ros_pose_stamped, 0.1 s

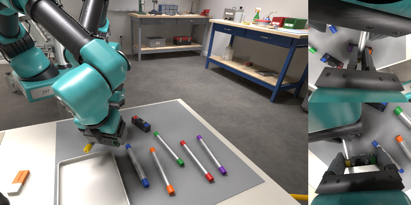R 717 -159 67, -26 37 -89, 82 57 0, 80. L 656 -124 65, 11 -16 -98, -82 -57 0, 14. Camera 1088 -352 398, -62 61 -49, 69 72 4
right_pose: {position: {x: 0.7173, y: -0.1590, z: 0.0673}, orientation: {x: -0.451, y: -0.862, z: -0.106, w: 0.207}}
right_gripper: {position: 0.0797}
left_pose: {position: {x: 0.6562, y: -0.1240, z: 0.0653}, orientation: {x: 0.883, y: -0.460, z: 0.084, w: 0.045}}
left_gripper: {position: 0.0138}

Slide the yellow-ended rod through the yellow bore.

right_pose: {position: {x: 0.7172, y: -0.1581, z: 0.0670}, orientation: {x: -0.453, y: -0.861, z: -0.108, w: 0.207}}
right_gripper: {position: 0.0698}
left_pose: {position: {x: 0.6638, y: -0.1346, z: 0.0657}, orientation: {x: 0.882, y: -0.460, z: 0.089, w: 0.046}}
left_gripper: {position: 0.0000}
